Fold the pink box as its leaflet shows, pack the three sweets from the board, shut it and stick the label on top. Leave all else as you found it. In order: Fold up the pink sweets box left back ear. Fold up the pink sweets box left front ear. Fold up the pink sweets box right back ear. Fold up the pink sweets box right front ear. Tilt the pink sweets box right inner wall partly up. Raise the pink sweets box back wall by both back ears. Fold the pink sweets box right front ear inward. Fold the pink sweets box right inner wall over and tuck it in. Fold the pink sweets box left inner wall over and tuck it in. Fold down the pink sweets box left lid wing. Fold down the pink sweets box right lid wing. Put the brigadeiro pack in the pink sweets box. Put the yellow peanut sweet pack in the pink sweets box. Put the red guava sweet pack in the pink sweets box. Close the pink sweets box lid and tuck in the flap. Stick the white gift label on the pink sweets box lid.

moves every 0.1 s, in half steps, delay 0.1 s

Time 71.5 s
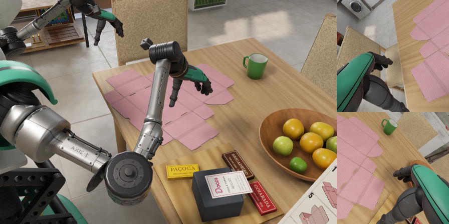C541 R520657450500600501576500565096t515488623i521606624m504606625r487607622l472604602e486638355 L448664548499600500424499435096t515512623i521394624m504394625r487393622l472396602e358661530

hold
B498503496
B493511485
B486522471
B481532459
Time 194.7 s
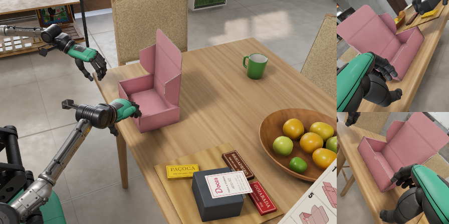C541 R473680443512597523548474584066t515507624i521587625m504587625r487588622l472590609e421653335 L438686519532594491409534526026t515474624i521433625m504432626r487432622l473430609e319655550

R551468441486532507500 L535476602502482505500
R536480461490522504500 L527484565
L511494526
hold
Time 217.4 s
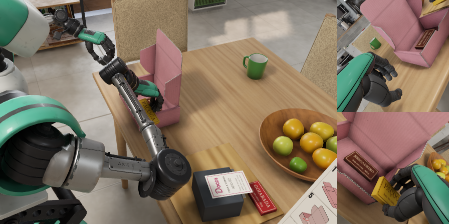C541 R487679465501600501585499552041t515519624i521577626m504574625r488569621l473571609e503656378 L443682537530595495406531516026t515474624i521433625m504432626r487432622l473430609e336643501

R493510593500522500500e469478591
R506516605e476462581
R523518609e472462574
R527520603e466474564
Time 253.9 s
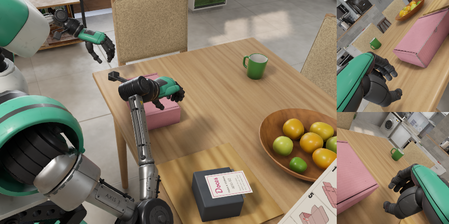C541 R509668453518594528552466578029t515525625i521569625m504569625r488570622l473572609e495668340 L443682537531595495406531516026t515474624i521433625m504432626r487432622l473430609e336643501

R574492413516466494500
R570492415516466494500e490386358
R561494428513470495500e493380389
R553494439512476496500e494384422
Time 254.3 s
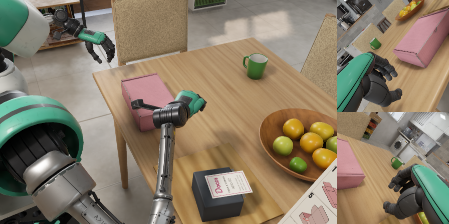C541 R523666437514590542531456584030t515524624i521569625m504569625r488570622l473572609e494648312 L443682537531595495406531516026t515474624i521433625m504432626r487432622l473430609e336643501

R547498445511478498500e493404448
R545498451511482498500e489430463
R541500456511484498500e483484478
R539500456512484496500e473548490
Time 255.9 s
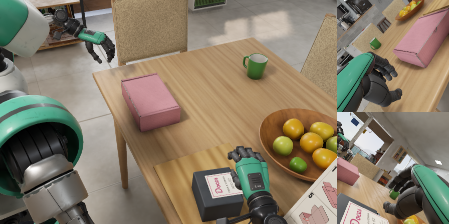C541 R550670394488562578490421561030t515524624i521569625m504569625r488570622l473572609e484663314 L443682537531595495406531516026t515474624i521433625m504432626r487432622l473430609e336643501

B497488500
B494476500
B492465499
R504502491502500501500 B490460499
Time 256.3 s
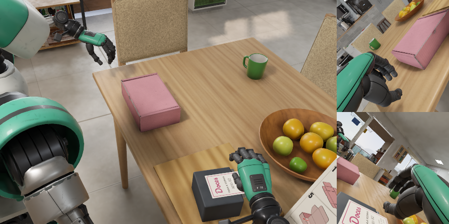C541 R552670389488562577490422561030t515524624i521569625m504569625r488570622l473572609e488663306 L445682531531595495406531516026t515474624i521433625m504432626r487432622l473430609e340643493

B490461499
B492468500
B496480500
hold
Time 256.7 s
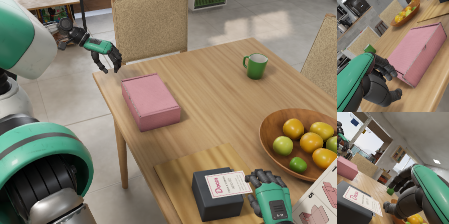C541 R559671374488561578491421561030t515524624i521569625m504569625r488570622l473572609e492663295 L452681517530595495406531516026t515474624i521433625m504432626r487432622l473430609e345643483

hold
hold
hold
hold
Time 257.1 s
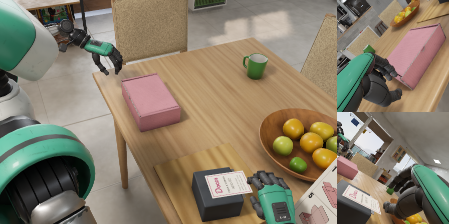C541 R559670374488562578490421561030t515524624i521569625m504569625r488570622l473572609e493663294 L452682517531595495406531516026t515474624i521433625m504432626r487432622l473430609e345643481

hold
R499500502
hold
hold
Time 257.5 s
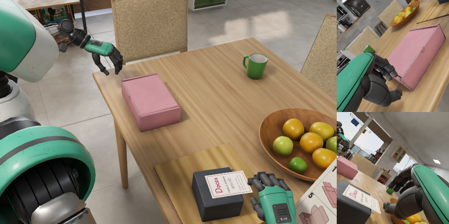C541 R559670373488562578490421561030t515524624i521569625m504569625r488570622l473572609e493663293 L453682516530595495406531516026t515474624i521433625m504432626r487432622l473430609e346643481

hold
R516534499510496503500
R529566501519492504500
R529580511522492503500
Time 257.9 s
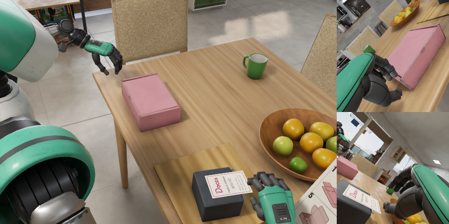C541 R561675373486558580490419557030t515524624i521569625m504570625r488570622l473572609e496666300 L452682516531595495406531516026t515474624i521433625m504432626r487432622l473430609e345643481

R520566524518494503500
R502546538510496503500
R491524547
R487510550
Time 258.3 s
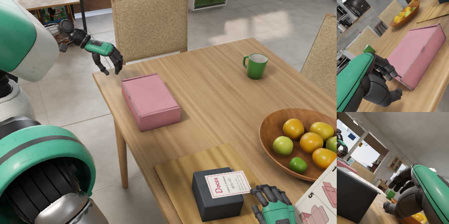C541 R564686379481548586490412547030t515524624i521569625m504570625r488570622l473572609e499670311 L453682516530595495406531516026t515474624i521433625m504432626r487432622l473430609e346642481

R490504545
R494502530
hold
hold
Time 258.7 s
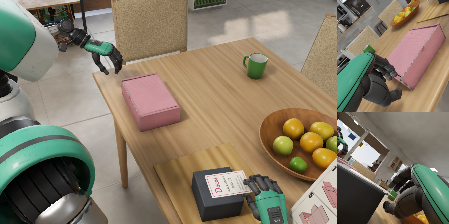C541 R562687387481549585490413548030t515524624i521569625m504570625r488570622l473572609e499672313 L453682516530595495406531516026t515474624i521433625m504432626r487432622l473430609e345643481

Rt500503500i500497500m500497500r500497500l500497500
Rt500505500i500495500m500495500r500495500l500495500
Rt500505500r500495500l500495500
Rt500505500i500495500m500495500r500495500l500495500
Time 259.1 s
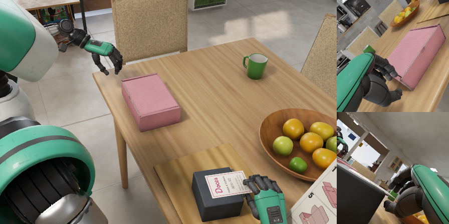C541 R562687387481549585490413548022t515528624i521565625m504565625r488565622l473568609e498672313 L453682516530595495406531516026t515474624i521433625m504432626r487432622l473430609e345643481

Rt500504500i500495500m500495500r500495500l500495500
Rt500504500i500495500m500495500r500495500l500495500
Rt500505500i500495500m500495500r500495500l500495500
Rt500505500i500495500m500495500r500495500l500495500
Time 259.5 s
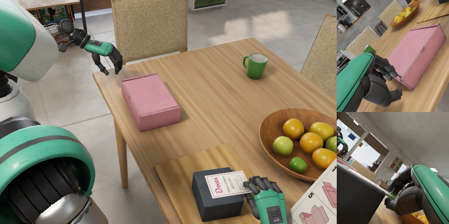C541 R562687387482549585490413548011t515533625i521559625m504559625r488559622l473562609e498672313 L453682516530595495406531516026t515474624i521433625m504432626r487432622l473430609e345643481

Rt500505500i500495500m500495500r500495500l500495500
Rt500505500i500494500m500495500r500495500l500495500
Rt500505500i500494500m500495500r500495500l500495500
Rt500502500i500498500m500499500r500496500l500495500
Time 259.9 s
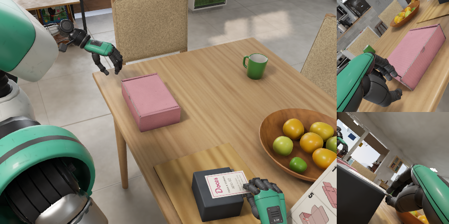C541 R562687387482549585490413547001t515538625i521554626m504554626r488553622l472555609e498672313 L453682516531595495406531516026t515474624i521433625m504432626r487432622l473430609e346643481

Rt500506498i500496498m500499499r500496500l500495500
Rt501511496i500494497m500497498
Rt502515494i500493496m500496497
Rt501513495
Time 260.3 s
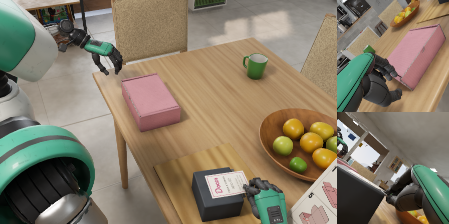C541 R562687387482548586490412547000t515541624i521553627m504554625r488549622l472551609e499672313 L453682516531595495406531516026t515474624i521433625m504432626r487432622l473430609e345643481

Rt501511495i499491495
Rt501509496m500496498
hold
R500500500
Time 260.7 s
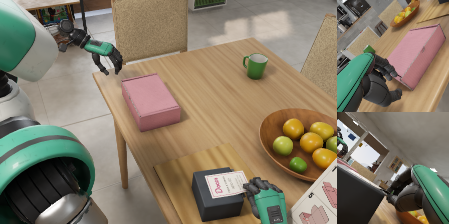C541 R562687387482548586490412547000t515542623i521554626m504554625r488549622l472550609e499672313 L453682516531595495406531516026t515474624i521433625m504432626r487432622l473430609e345643481

R503494500
R507484500e509490494
R512474501
R517464500
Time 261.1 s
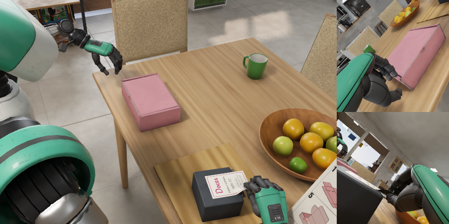C541 R563684387482549585490413548000t516542623i521553625m504553624r488549622l472550609e500670312 L453682516531595495406531516026t515474624i521433625m504432626r487432622l473430609e345643481

R522458503
R527450507
R530440506
R528434505
